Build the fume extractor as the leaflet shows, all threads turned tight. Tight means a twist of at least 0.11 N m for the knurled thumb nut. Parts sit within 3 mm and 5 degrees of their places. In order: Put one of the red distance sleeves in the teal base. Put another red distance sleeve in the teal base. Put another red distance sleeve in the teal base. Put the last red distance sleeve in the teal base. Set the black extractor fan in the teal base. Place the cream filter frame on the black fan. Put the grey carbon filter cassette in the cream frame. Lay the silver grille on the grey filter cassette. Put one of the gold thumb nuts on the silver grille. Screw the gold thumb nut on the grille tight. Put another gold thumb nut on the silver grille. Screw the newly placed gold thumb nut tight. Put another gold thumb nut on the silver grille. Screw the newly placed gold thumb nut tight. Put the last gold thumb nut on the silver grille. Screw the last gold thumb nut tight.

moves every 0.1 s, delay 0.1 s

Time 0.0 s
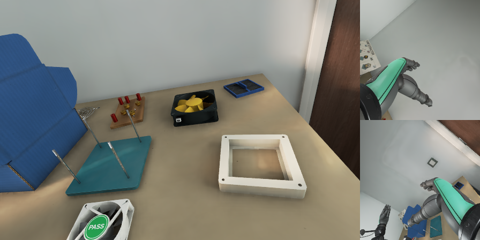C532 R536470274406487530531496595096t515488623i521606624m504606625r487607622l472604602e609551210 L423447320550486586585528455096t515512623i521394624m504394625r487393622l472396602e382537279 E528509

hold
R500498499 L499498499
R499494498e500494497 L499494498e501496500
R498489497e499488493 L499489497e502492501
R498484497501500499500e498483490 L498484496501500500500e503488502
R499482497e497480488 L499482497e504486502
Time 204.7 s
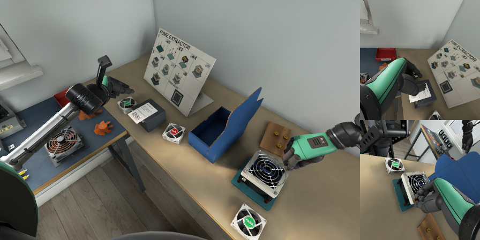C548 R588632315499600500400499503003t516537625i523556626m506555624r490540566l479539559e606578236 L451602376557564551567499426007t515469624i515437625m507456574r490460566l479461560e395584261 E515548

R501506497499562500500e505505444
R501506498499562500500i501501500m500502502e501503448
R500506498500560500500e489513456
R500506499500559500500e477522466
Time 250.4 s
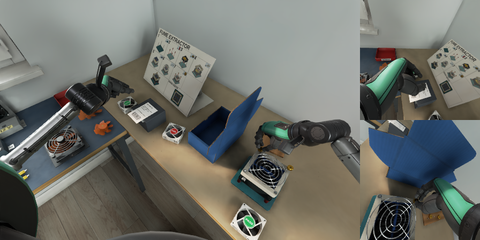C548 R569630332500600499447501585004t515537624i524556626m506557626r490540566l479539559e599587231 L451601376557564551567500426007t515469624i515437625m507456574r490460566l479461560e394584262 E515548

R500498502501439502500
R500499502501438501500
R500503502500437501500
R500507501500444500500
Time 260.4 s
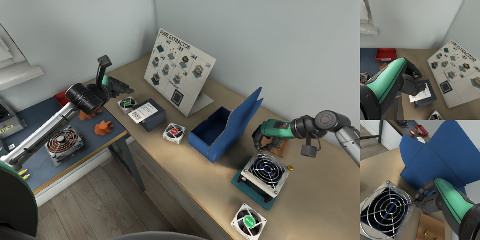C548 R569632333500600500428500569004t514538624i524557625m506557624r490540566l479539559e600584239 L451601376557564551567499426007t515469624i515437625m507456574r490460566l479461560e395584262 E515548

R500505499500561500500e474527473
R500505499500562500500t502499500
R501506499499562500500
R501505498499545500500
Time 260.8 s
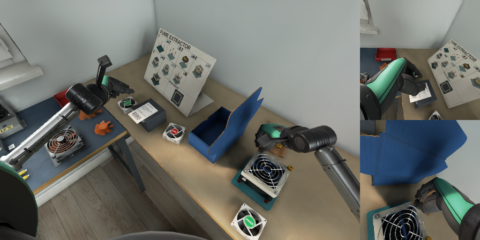C548 R568632334499600500505500600005t516537624i524557625m506557625r490540566l479539559e592594228 L451602376557564551567499426007t515469624i515437625m507456574r490460566l479461560e395584262 E515548

R502506498500522500500t499500500
R502504498
Rm500498500
R501503498t499501500m500497500
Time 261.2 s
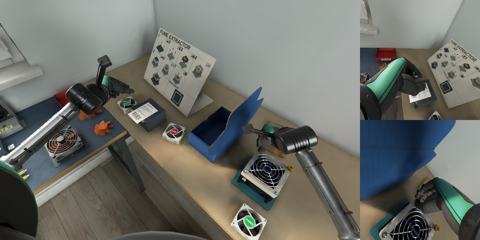C548 R568632333499600501533500594006t516537624i524557625m507559626r490540566l479539559e582599228 L451602376557564551567499426007t515469624i515437625m507456574r490460566l479461560e395584262 E515548

R501500498
R500496499499499500500
R500494499499480500500m499495498
R501493499500457500500
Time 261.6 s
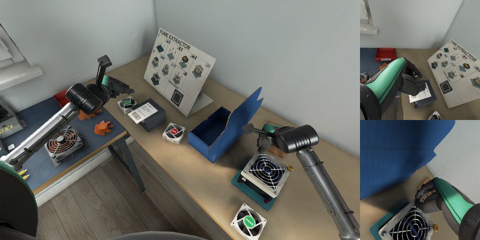C548 R568631333499600499531501595005t515538624i524557625m507559627r490540566l479539559e582599228 L451602376557564551567499426007t515469624i515437625m507456574r490460566l479461560e395584262 E515548

R502494499501443501500m499494497
R502496499501440501500m500498499
R502498501501440501500m500501500e523477521
R501498502501440501500m501502500
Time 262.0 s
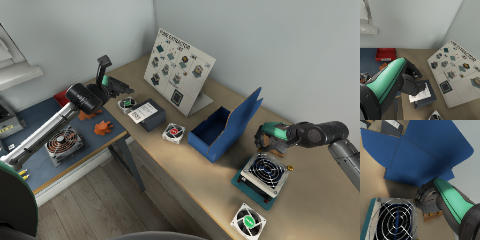C548 R568630332500600499454501589003t515538624i524557625m506554625r490540566l479539559e597589230 L451602376557564551567500426007t515469624i515437625m507456574r490460566l479461560e394584262 E515548

R500498502501439502500
R500498502500438501500
R500501501500437501500
R500506501500437501500
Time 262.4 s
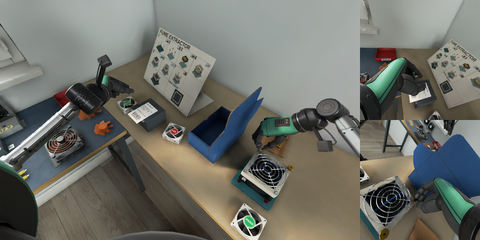C548 R569630333500600500403500523004t515538624i524557625m507556625r490540566l479539559e598582245 L451602376557564551567499426007t515469624i515437625m507456574r490460566l479461560e394584262 E515548

R500507501500468501500
R499506500500516500500
R500506498499550499500m500501501
R502505497499562499500t501500500
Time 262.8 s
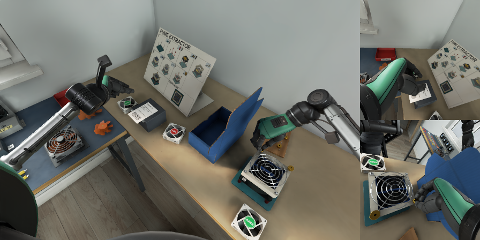C549 R569632333499600501400499503003t514537624i524557625m507555624r490540566l479539559e595578256 L451602376557564551567499426007t515469624i515437625m507456574r490460566l479461560e395584261 E515548

R502505497499563500500
R501505498500562500500m499501502
R500506499500561500500t502499500e496517460
R501506500499561500500e483522470
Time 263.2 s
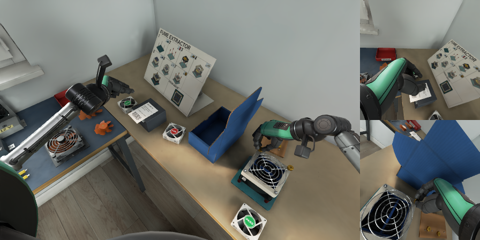C548 R568632333499600500438499578004t515538624i524557625m506557625r490540566l479539559e600585236 L451602376557564551567499426007t515469624i515437625m507456574r490460566l479461560e395584262 E515548

R501505499499562500500
R502504499499563500500
R502499499500542500500t499500500m500499501
R502494499500496500500m500498500
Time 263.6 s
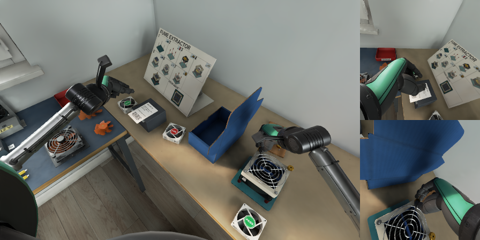C548 R568632333498600500517501599006t516537624i524557625m506559627r490540566l479539559e590595228 L451602376557564551567499426007t515469624i515437625m507456574r490460566l479461560e395584262 E515548

R501492499500457499500m500496499
R502494499501442500500
R502496500501440501500e526475517
R502497501501440501500m500500499e513481528
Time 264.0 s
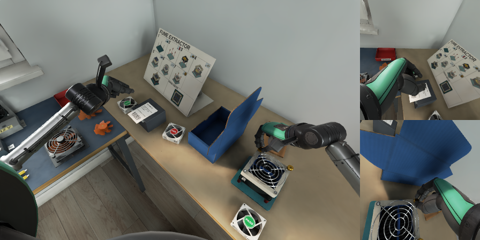C548 R568630332500600499462501592004t515537624i524557625m506556626r490540566l479539559e597589229 L451601376557564551567499426007t515469624i515437625m507456574r490460566l479461560e394584262 E515548

R500498502501440501500
R500499502500439501500
R500500502500437501500
R500504502500436501500
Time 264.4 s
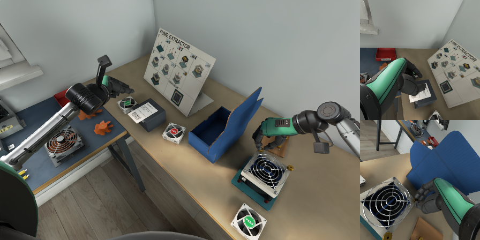C548 R569630333500600500405500532004t515537624i524557625m506556625r490540566l479539559e599582243 L451602376557564551567499426007t515469624i515437625m507456574r490460566l479461560e395584262 E515548

R499507501500451501500
R499506500500496500500
R500506499500539499500
R501505497499560500500
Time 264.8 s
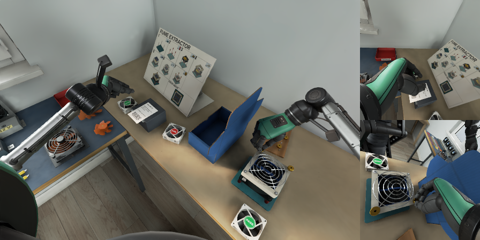C549 R569632333499600501400499495004t515537624i524557625m506555624r490540566l479539559e594577258 L451602376557564551567499426007t515469624i515437625m507456574r490460566l479461560e395584261 E515548

R501504497499563500500
R500504498499561500500
R499504499500559500500t504498502m501499500
R498504499500558501500t505497502m501498500e492517466
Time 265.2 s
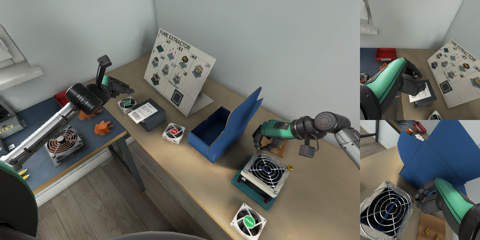C548 R569632333500600499431500572003t512539623i524557625m506558626r490540566l479539559e600584238 L451602376557564551567499426007t515469624i515437625m507456574r490460566l479461560e394584262 E515548

R497504498500558501500i500500501e480523475
R497503498500560500500t506496501e467529486
R497501499500560500500t507495502m499498499
R498497499501525500500t506494502
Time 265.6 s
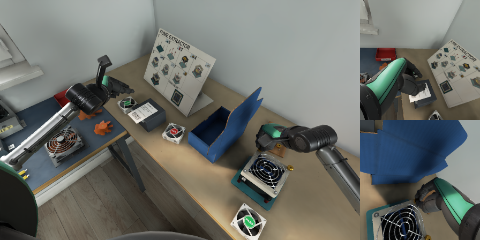C548 R569632333499600499505501600002t514540624i524557626m507558627r490540566l479539559e593592228 L451602376557564551567499426007t515469624i515437625m507456574r490460566l479461560e394584262 E515548

R499492499501477500500t505494502m499496498
R501492499500447500500t500498500
R502495499500441500500t497502499
R502498500501441501500m501500500e520477521
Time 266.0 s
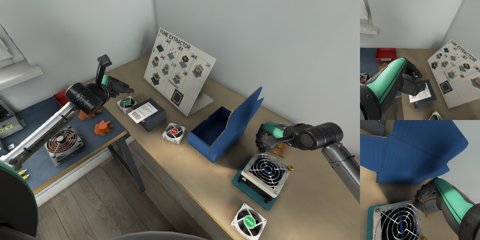C548 R568630332500600499474501596006t518535625i524557626m506555625r490540566l479539559e596590228 L451601376557564551567499426007t515469624i515437625m507456574r490460566l479461560e394584262 E515548

R501498501501440501500m500501500
R500497502501439501500
R499498502501438501500
R500502502500437501500
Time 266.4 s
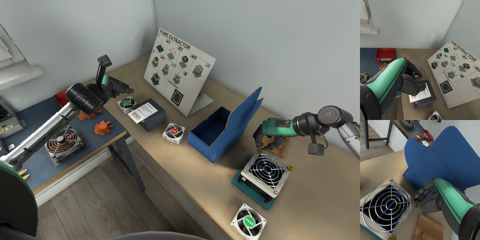C548 R569630333500600500410500544004t516537625i524557626m506556625r490540566l479539559e601582240 L451602376557564551567499426007t515469624i515437625m507456574r490460566l479461560e395584262 E515548

R500506502500437501500m500501501
R499507501500467501500
R499506500499515500500
R500505498499550499500
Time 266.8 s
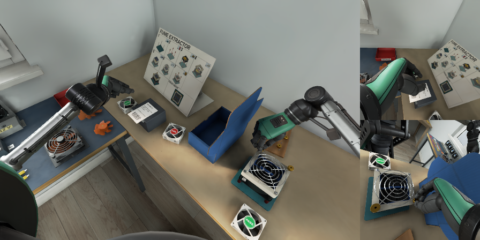C549 R569632333498600501401498485004t515537625i524556626m506556625r490540566l479539559e594576259 L451602376557564551567499426007t515469624i515437625m507456574r490460566l479461560e395584261 E515548

R501504497499562500500
R500504497500564500500t501500500i500501500
R499504499500562500500t502500500e504517451
R498504499500561500500m500497499e489524459
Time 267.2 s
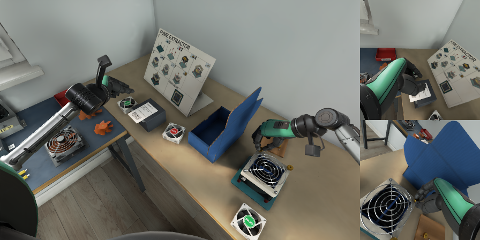C548 R569632333500600500423500564005t513538624i523555625m506559626r490540566l479539559e600583241 L451601376557564551567499426007t515469624i515437625m507456574r490460566l479461560e394584262 E515548

R498504500500561500500t504500500e477527470
R498504499500562500500m500496498e467529480
R499503500500563500500
R499503500501553500500t505500501i500501500
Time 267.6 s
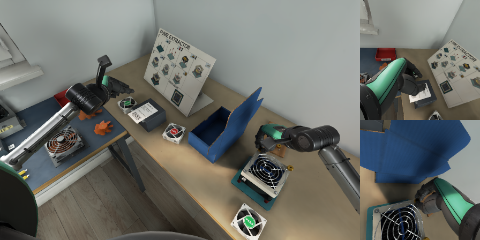C548 R569633333499600499497501600005t513537624i524556625m506559626r490540566l479539559e593593228 L451602376557564551567499426007t515469624i515437625m507456574r490460566l479461560e394584262 E515548

R499503499501530499500m500495498
R499503499t505501501m500495498
R499503499499502500500t506501500m500494498
hold
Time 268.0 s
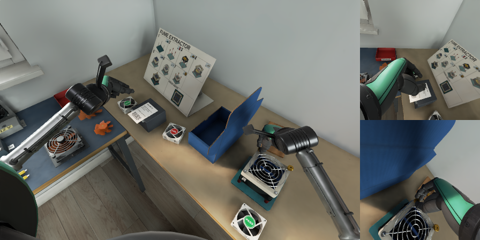C548 R569632333499600500533500594006t514537625i524557625m507559626r490540566l479539559e582599228 L451602376557564551567499426007t515469624i515437625m507456574r490460566l479461560e395584262 E515548

Rm500493497
R499501499
R499497499m499492497
R499494499500489500500t502502499
R500493499500466500500i500499500m499491496
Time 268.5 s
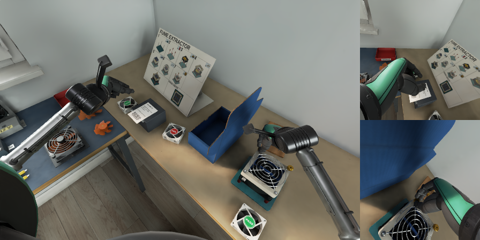C548 R569632333499600499533501594007t518536625i524557625m507559626r490540566l479539559e582599228 L451602376557564551567499426007t515469624i515437625m507456574r490460566l479461560e394584262 E515548

R500493498501447500500t498500500
R501495498501440501500t497499500m499496498
R502497500501440501500t497499500m500504502e528475517
R502498502501440501500m500505502
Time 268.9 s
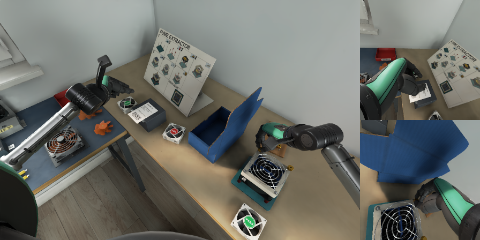C548 R569630332500600499472501596001t517538624i524556625m506551623r490540566l479539559e596590229 L451602376557564551567499426007t515469624i515437625m507456574r490460566l479461560e394584262 E515548

R501499503501440501500
R501498502500439501500m500502501
R500499501500437501500
R499500501500437501500
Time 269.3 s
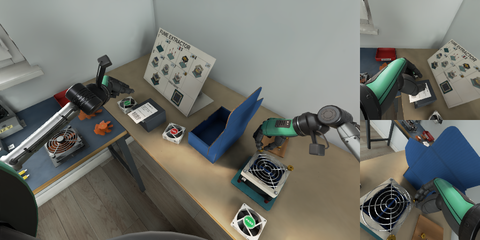C548 R569630332500600500409500542004t515537624i524556625m506556625r490540566l479539559e599583243 L451602376557564551567499426007t515469624i515437625m507456574r490460566l479461560e394584262 E515548

R499503502500444501500
R499507501500466501500
R500510500500491500500
R501510499499513499500
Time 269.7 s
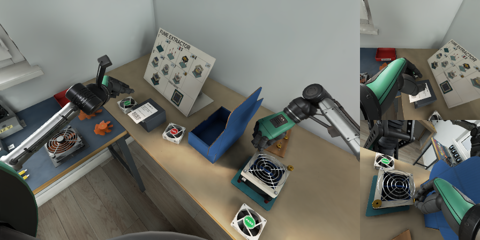C548 R569632333498600501404498471004t515537624i524556625m506556625r490540566l479539559e591575262 L451602376557564551567499426007t515469624i515437625m507456574r490460566l479461560e395584262 E515548

R502511499499526499500
R502513499499531499500m500502502
R503514499499532499500m501503503
R503515499499533500500t502501501
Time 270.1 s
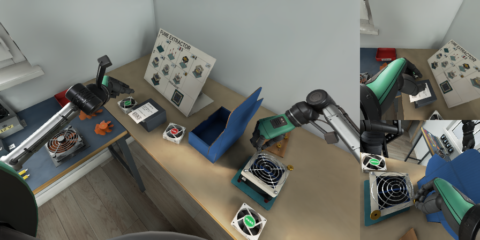C548 R569632334498600501400498497004t513536624i524556625m506555623r490540566l479539559e594579256 L451601376557564551567499426007t515469624i515437625m507456574r490460566l479461560e395584263 E515548

R503516499498533500500
R503517498498533500500t504502501m500504504
R503517498498533500500
R503518498498533500500t506501500
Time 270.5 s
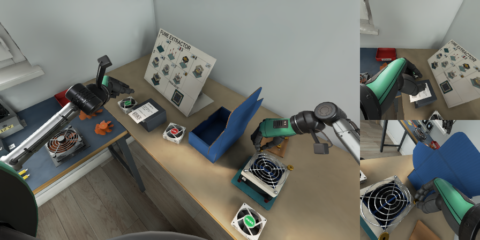C548 R569632334499600502409498541003t512537624i524556625m507555624r490540566l479539559e598584245 L451602376557564551567499426007t515469624i515437625m507456574r490460566l479461560e395584263 E515548

R502518498498532500500m499504504
R502518498497532500500t507500500
R502518498497532500500
R502518497498533501500t508501500m500505505
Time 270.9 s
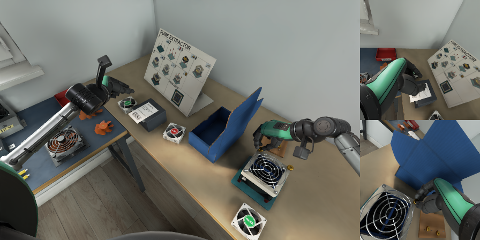C548 R569632334499600502435498576003t512537624i524556625m506555624r490540566l479539559e600586235 L451602376557564551567499426007t515469624i515437625m507456574r490460566l479461560e395584263 E515548

R502515497498529501500m500506505
R502508497497518501500t509501500m500506505
R502501497497503500500m500506505
R502497498498487500500m500506505
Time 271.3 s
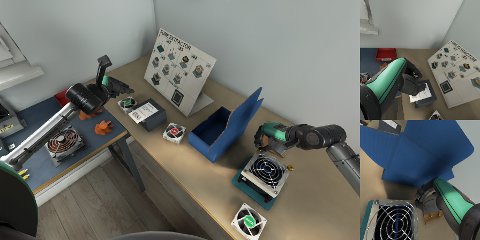C548 R569632334499600501467498594003t517538624i524556625m506556625r490540566l479539559e598589230 L451602376557564551567499426007t515469624i515437625m507456574r490460566l479461560e395584262 E515548

R502495499499472500500t497500500
R502496500500457500500t495499500m500504502e507487523
R501497501500446500500t495499500m500501499e500487534
R500498501500440501500m500496496
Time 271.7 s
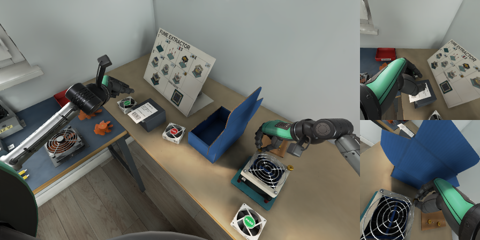C548 R569630333500600499436500577006t518538624i524556625m506561630r490540566l479539559e600585234 L451601376557564551567499426007t515469624i515437625m507456574r490460566l479461560e394584262 E515548

R500498502501437501500
R500501502501437501500m500497498
R499503501500442501500
R499506500500464500500
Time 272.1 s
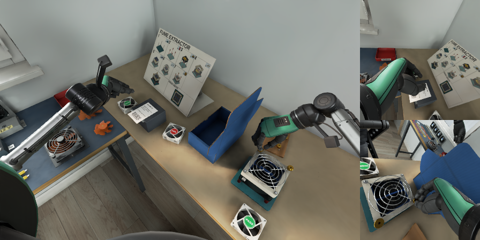C548 R569631333499600501400499501004t515537624i524556625m506557626r490540566l479539559e596579254 L451602376557564551567499426007t515469624i515437625m507456574r490460566l479461560e394584262 E515548

R500509500500489499500
R501510499499511499500
R502512499499525499500
R502513499499531500500
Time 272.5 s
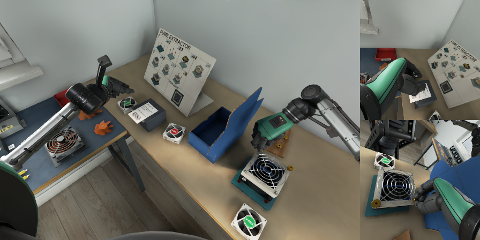C548 R569632334498600501403499476004t515537624i524556625m506555624r490540566l479539559e592576262 L451602376557564551567499426007t515469624i515437625m507456574r490460566l479461560e395584262 E515548

R503514499499532500500m500502502
R503515499499533499500
R503516499499533499500t504501501m500502503
R503517499498533500500
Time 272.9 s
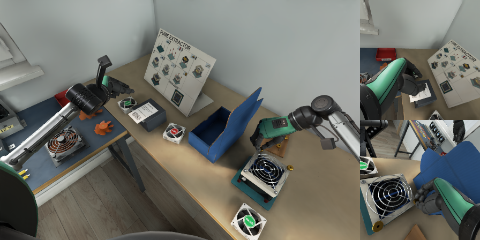C548 R569632334498600501402498518003t512537624i524556625m506555623r490540566l479539559e597581250 L451602376557564551567499426007t515469624i515437625m507456574r490460566l479461560e395584263 E515548

R503517499498533500500t506500501m500503504
R503517499498533500500t508500501m500503504
R504517499498532500500t509499501
R500516498498532501500t509496502
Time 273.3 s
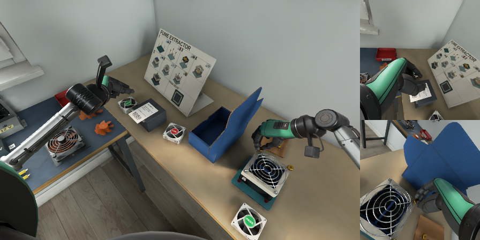C548 R570633334499600502420499560001t511541623i524557626m506558627r490540566l479539559e600585240 L451602376557564551567499426007t515469624i515437625m507456574r490460566l479461560e395584263 E515548

R499516497498532501500t510495502m500498498
R498516497498532501500t511494502
R498516497498530501500t513492503
R498516497498519501500t514491503
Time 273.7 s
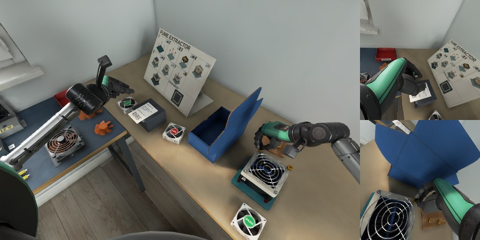C548 R570633334500600501453499588000t510542622i524557626m506557626r490540566l479539559e599588232 L451602376557564551567499426007t515469624i515437625m507456574r490460566l479461560e395584262 E515548

Rt515491503i499498499
Rt516490503
Rt517489504
R497513496t518484504i499501500m500504500
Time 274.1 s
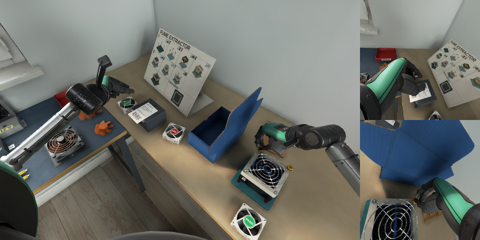C548 R570633334500600501467499595000t510542622i524557625m506556625r490540566l479539559e597589230 L451602376557564551567499426007t515469624i515437625m507456574r490460566l479461560e395584262 E515548

R496506495t519476503i500508500m500509500
R496497495498501501500t520473502i499510499m500510500
R499489495499502501500t518473501i500509499
R509480499501505501500t497495500i500503500
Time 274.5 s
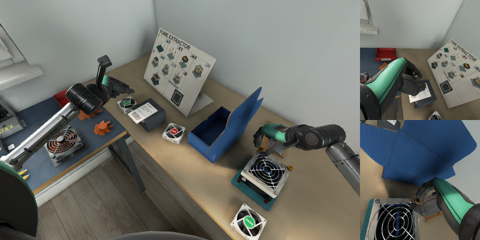C548 R569632332500600499468501595030t529520625i523566625m506566625r490540566l479539559e597589229 L451602376557564551567499426007t515469624i515437625m507456574r490460566l479461560e394584262 E515548

R523486496501512501500t488507500i501500501
R536499494500518500500t487511500
R542513493500520500500t492508499
R542524494500520500500
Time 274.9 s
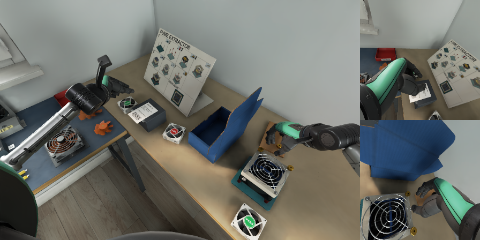C548 R580629331499600500486500599028t518524625i524567625m506567625r490540566l479539559e600588226 L451602376557564551567499426007t515469624i515437625m507456574r490460566l479461560e394584262 E515548

R539531494500519500500
R536533494500518499500
R533533494500516499500t499500500
R530531495500515499500
